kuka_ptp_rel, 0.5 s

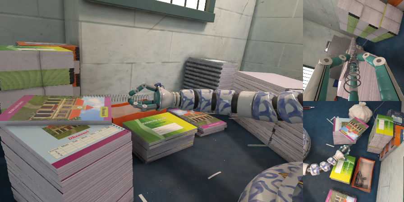R joints -13 3 8 17 113 -19 86, 714 104 244, 45 89 0, -13 7 -99, 19, tips 0 -18 145, 15 9 146, -14 8 145. Torso joints 46. Camera 140 490 480, 73 -61 -33, -61 -78 9

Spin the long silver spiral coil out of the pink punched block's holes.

PTP_REL {A1 5.79, A2 -0.03, A3 -3.18, A4 0.38, A5 -7.79, A6 -0.97, A7 -50.06}
GRIP(3.9)
